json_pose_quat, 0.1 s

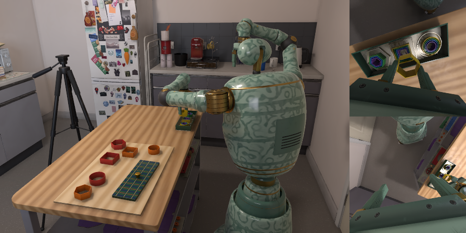R 387 -140 394, 0 0 -100, 0 100 0, 110. L 589 148 81, 0 0 -100, -34 94 0, 51. Base. Camera -877 953 695, 83 -42 -36, -46 -89 -2
{"right": {"position": [0.387, -0.140, 0.394], "rotation": [0.002, 0.000, -1.000, -0.001], "gripper": 0.110}, "left": {"position": [0.589, 0.148, 0.081], "rotation": [0.002, 0.174, -0.985, -0.002], "gripper": 0.051}, "base": [0.000, 0.000, 0.000]}

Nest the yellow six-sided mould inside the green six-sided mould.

{"left": {"position": [0.623, 0.107, 0.078], "rotation": [-0.004, 0.174, -0.985, 0.001], "gripper": 0.046}}
